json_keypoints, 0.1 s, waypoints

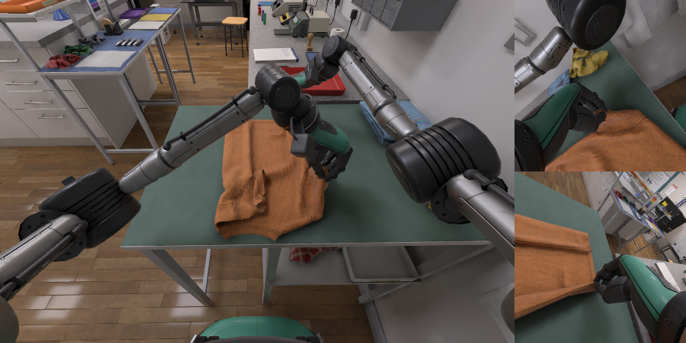R 690 -92 953, 1 2 -100, 56 83 3, 0, tips 16 48 121, 22 58 125, 3 55 124, -13 52 122, -28 54 109. L 408 -141 986, 1 -4 -100, -9 100 -4, 0, tips 16 -46 121, 23 -57 125, 4 -53 123, -12 -51 122, -28 -52 109. Base. Head 0 44. Camera 121 0 1327, 65 0 -76, 0 -100 0
{"right": {"points": [689.0, -94.8, 1073.0, 684.9, -100.2, 952.8, 696.1, -83.6, 953.3], "thumb": [15.9, 47.7, 121.0], "index": [22.4, 58.1, 125.4], "middle": [3.5, 55.2, 124.1], "ring": [-12.5, 52.3, 122.1], "little": [-27.7, 54.3, 109.5]}, "left": {"points": [407.3, -136.4, 1106.3, 407.0, -130.7, 986.0, 408.8, -150.6, 986.8], "thumb": [16.5, -46.2, 121.1], "index": [22.7, -57.4, 125.3], "middle": [4.5, -52.6, 123.4], "ring": [-12.4, -50.6, 121.7], "little": [-27.5, -52.5, 109.3]}, "base": [0.0, 0.0, 0.000], "head": [-0.001, 0.767]}

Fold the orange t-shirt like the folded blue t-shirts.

{"right": {"points": [689.2, -83.9, 1074.6, 685.2, -89.2, 954.3, 696.4, -72.6, 954.9], "thumb": [18.8, 67.3, 110.7], "index": [20.4, 42.8, 118.8], "middle": [4.0, 49.7, 121.6], "ring": [-12.5, 52.9, 122.1], "little": [-27.6, 54.5, 109.5]}, "left": {"points": [406.6, -116.7, 1111.0, 406.7, -110.8, 990.7, 407.5, -130.7, 991.4], "thumb": [19.1, -67.0, 110.1], "index": [20.2, -40.6, 118.1], "middle": [4.7, -48.0, 121.3], "ring": [-12.5, -50.5, 121.7]}, "base": [-0.2, 0.5, 0.000], "head": [-0.001, 0.763]}
